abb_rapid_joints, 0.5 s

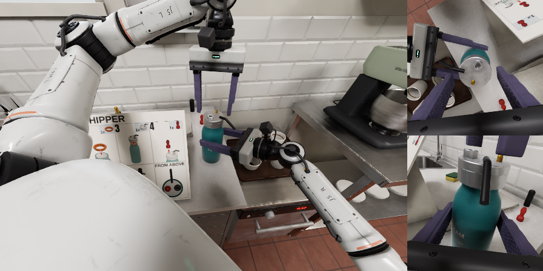R joints 56 -5 -64 66 -70 44 -64, 434 303 1020, -15 96 -21, 99 16 0, 78. L joints 117 55 -92 99 -71 107 -102, 435 293 1137, 0 0 -100, -53 85 0, 81. Torso joints 390. Base. Head 43 41. Camera 132 57 1366, 55 51 -66, 68 -73 0
T_ROB_R: MoveAbsJ [55.6,-5.1,-64.0,65.6,-70.3,44.4,-64.5], vmax, fine, tool0;
T_ROB_R: g_MoveTo 77.5;
T_ROB_L: MoveAbsJ [117.1,55.1,-92.4,98.6,-71.5,107.1,-102.1], vmax, fine, tool0;
T_ROB_L: g_MoveTo 81.2;
Set_torso [389.7];
Set_base [0.0,0.0,0.0];
Set_head [42.7,41.4];

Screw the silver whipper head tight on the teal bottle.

T_ROB_R: MoveAbsJ [55.4,-5.1,-63.9,65.6,-70.1,44.4,-64.7], vmax, fine, tool0;
T_ROB_R: g_MoveTo 66.9;
T_ROB_L: MoveAbsJ [121.6,55.1,-98.4,98.6,-69.3,104.3,-35.9], vmax, fine, tool0;
